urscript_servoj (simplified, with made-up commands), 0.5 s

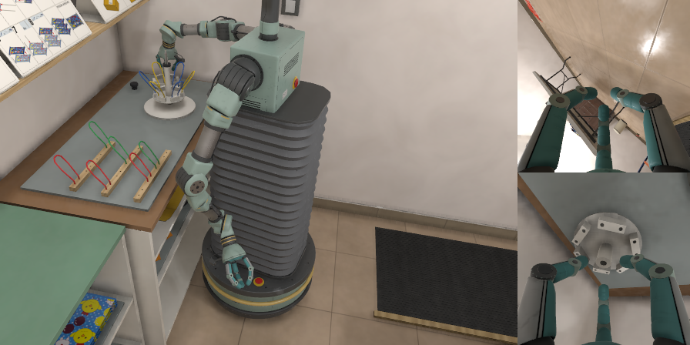R joints 79 30 -85 45 -136 83 123, 708 -376 854, 28 -18 -94, 62 79 3, 54, tips 0 -35 147, 30 18 147, -31 18 146. L joints 19 27 -131 63 -135 72 12, -89 396 467, -62 53 -57, 39 -43 -82, 24, tips 0 20 147, 17 -10 147, -17 -10 147. Torso joints 357. Base. Camera -494 1366 1781, 29 -75 -60, -92 -39 5
right: servoj([1.3730, 0.5252, -1.4855, 0.7845, -2.3664, 1.4406, 2.1547])
right: rq_move(158)
right: set_thumb([0.000, -0.035, 0.147])
right: set_index([0.030, 0.018, 0.147])
right: set_middle([-0.031, 0.018, 0.146])
left: servoj([0.3292, 0.4643, -2.2807, 1.0990, -2.3564, 1.2625, 0.2027])
left: rq_move(212)
left: set_thumb([0.000, 0.020, 0.147])
left: set_index([0.017, -0.010, 0.147])
left: set_middle([-0.017, -0.010, 0.147])
set_torso([0.357])
set_base([0.000, 0.000, 0.0000])

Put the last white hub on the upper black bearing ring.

right: servoj([1.3226, 0.4206, -1.4461, 0.5358, -2.3209, 1.3330, 2.0565])
right: rq_move(191)
right: set_thumb([0.000, -0.029, 0.146])
right: set_index([0.023, 0.013, 0.146])
right: set_middle([-0.025, 0.015, 0.146])
left: servoj([0.3290, 0.4645, -2.2807, 1.0995, -2.3569, 1.2623, 0.2035])
left: rq_move(213)
left: set_thumb([0.000, 0.020, 0.146])
left: set_middle([-0.017, -0.010, 0.146])
set_base([0.000, 0.000, 0.0003])
